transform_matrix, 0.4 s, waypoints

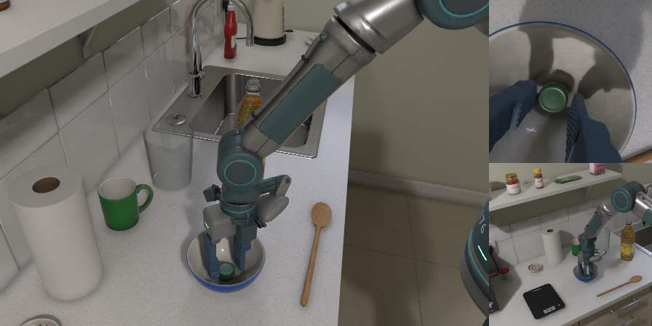R 636 154 946, 0 0 -100, -75 -66 1, 41. Camera 517 678 1573, 17 -79 -59, -97 -24 4
matrix: 0.659 -0.753 -0.004 0.636 -0.753 -0.659 -0.004 0.154 0.001 0.006 -1.000 0.946; gripper: 0.041

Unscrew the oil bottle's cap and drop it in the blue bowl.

matrix: 0.659 -0.752 -0.004 0.636 -0.752 -0.659 -0.005 0.154 0.001 0.006 -1.000 1.028
